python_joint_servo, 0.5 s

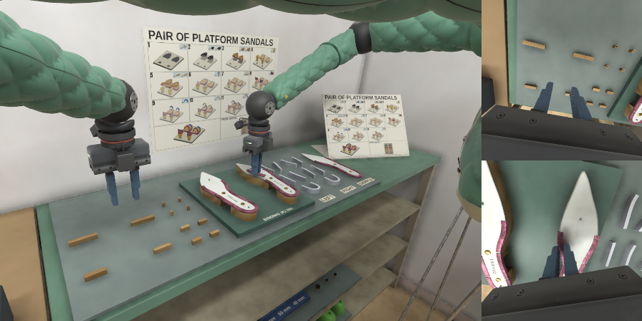R joints 91 30 -116 109 -99 65 -109, 673 -37 79, 0 0 -100, 19 -98 0, 10. L joints 91 62 -110 109 83 -72 37, 708 382 131, 0 0 -100, -19 -98 0, 34. Torso joints 784. Camera 172 621 441, 61 -70 -37, -74 -67 4
right.servo_j([1.586, 0.517, -2.026, 1.906, -1.722, 1.143, -1.910])
right.gripper.move(0.010)
left.servo_j([1.592, 1.086, -1.925, 1.907, 1.457, -1.248, 0.643])
left.gripper.move(0.034)
torso.move(0.784)

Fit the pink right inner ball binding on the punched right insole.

right.servo_j([1.580, 0.513, -2.028, 1.900, -1.724, 1.141, -1.918])
right.gripper.move(0.006)
